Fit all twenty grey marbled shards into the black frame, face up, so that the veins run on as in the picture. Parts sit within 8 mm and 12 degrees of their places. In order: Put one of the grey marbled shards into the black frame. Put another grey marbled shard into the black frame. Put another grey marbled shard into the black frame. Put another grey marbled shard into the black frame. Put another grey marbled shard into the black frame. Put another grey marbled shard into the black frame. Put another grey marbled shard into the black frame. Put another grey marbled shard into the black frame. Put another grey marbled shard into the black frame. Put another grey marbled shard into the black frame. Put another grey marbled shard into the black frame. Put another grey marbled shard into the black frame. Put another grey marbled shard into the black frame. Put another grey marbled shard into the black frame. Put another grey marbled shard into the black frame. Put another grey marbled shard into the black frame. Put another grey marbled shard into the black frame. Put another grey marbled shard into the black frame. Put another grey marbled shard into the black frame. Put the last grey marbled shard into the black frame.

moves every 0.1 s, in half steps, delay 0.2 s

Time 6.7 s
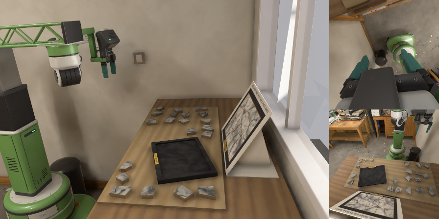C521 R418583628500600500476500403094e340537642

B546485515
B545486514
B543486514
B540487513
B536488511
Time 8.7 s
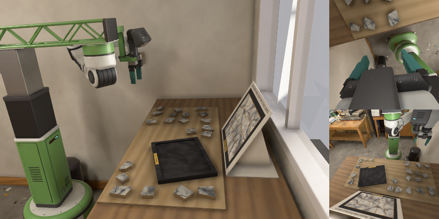C521 R455598616500600500470500405086e373548627

R504620493501560498500e504582509
R512616486501560498500
R525604468500560500500
R542590450500560500500
R554566435500560500500
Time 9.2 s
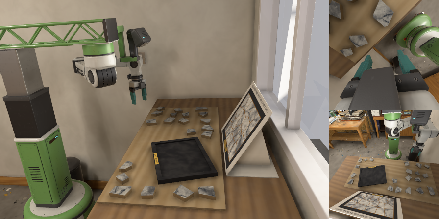C521 R458629613500600500426500433075e377569631

R557544433501556498500
R550522442500546500500
R537508454500534500500
R524502472500522500500
R512500486
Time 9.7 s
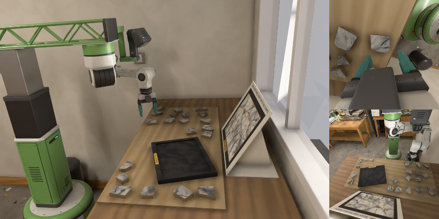C521 R470640598500600500404500472075e399577639

R505498496500504500500
hold
hold
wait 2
R500510500
R500520500501498498500
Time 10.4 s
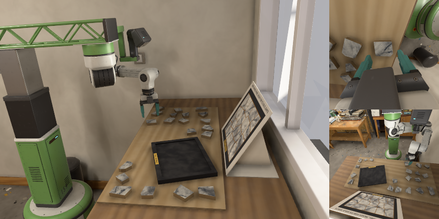C521 R472640596500600500403500477075e402577640

R502528501
R502532501
R500530500
R500522500
R500514500
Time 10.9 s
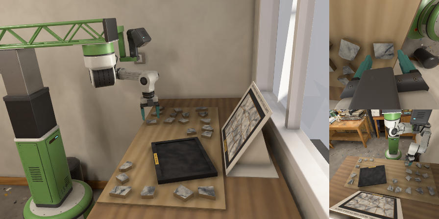C521 R472646596500600500403500477075e402581639

hold
R500502500
hold
hold
hold
R501498498500500500460
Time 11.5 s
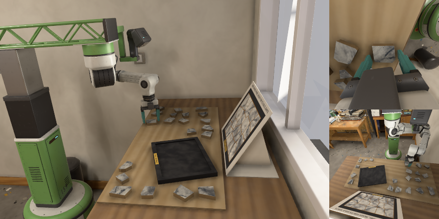C521 R472649597500600500403500477075e402582639

R501500498500500500460
R500500500500500500460
R500500500500500500460
R500498500500500500460
R500498500500500500490
R498488499500500500490
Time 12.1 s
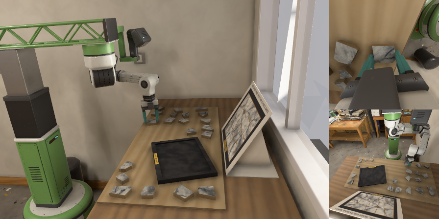C521 R472649596500600500403500477060e402582639

R498468499500500500490
R502454496
R505450491500496500500
R514458473500486500500e539478511
R527470444500474500500
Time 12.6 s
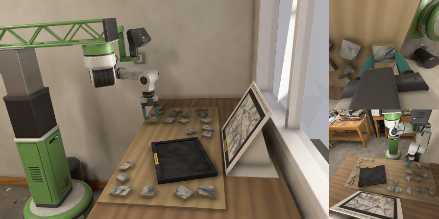C521 R473641596500600500403501476060e403578640

R541482416500462500500
R551492396500452500500
R559498386499446502500
R559500382499444502500
R558498384498444499500
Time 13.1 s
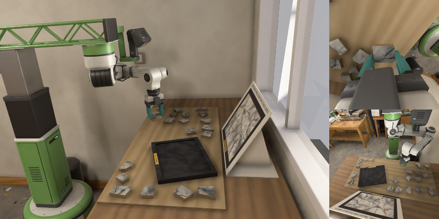C521 R484636574500600501417500444060e436583641

R558498384499446497500e664502436
R558500384500446500500e658484424
R558500384500446500500e643496410
R559500382498444499500e622518399
R559498382498444499500e606518395
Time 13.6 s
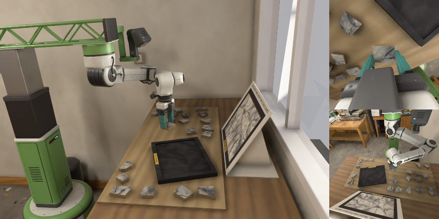C521 R499636544499600501453500412060e478585623

R558500384498444499500
R558502384499446497500
R557504385501446498500
R557506390500448500500e558506392
R550508402498452499500e543502403
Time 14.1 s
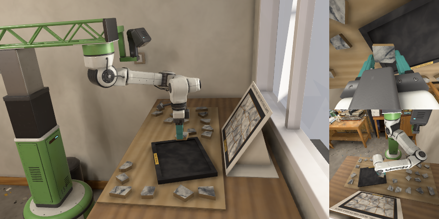C521 R514637514500600501501501400060e502589594

R541504420499462497500
R528502445499474497500
R517500471498486499500
R508500488498492499500
hold
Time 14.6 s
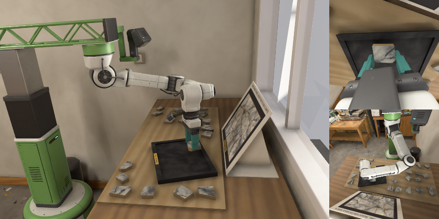C521 R523638495500600500530500405060e510590576

hold
hold
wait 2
R500504504
R500508504
R498514504502502501500
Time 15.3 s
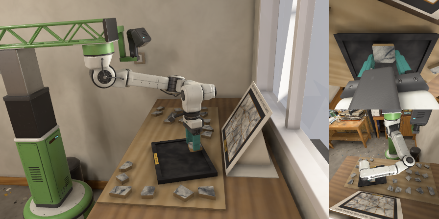C521 R524638495500600500531500405060e510590576

R499518502
R499520502
R499520502
R500516500
R500514500
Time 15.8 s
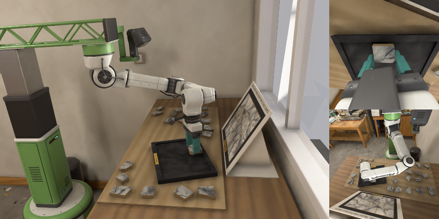C521 R524643496500600501530501405060e509593576

R500508500
R500504500
hold
hold
hold
R500500500500500500510
